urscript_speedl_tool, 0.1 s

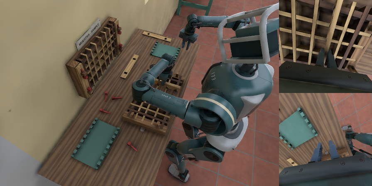R 333 867 1027, 0 100 0, 79 0 -62, 22. L 167 945 765, 0 100 0, 38 0 92, 9. Base. Camera 1039, 1 81 59, 100 -1 0

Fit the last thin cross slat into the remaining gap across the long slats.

speedl(in_tool([0.000, 0.000, 0.000, 0.00, 0.00, 0.00]), a=5) # right
rq_move(203) # right
speedl(in_tool([-0.003, 0.001, 0.005, 0.01, -0.02, 0.04]), a=5) # left
rq_move(255) # left
set_base([0.000, 0.000, 0.00])
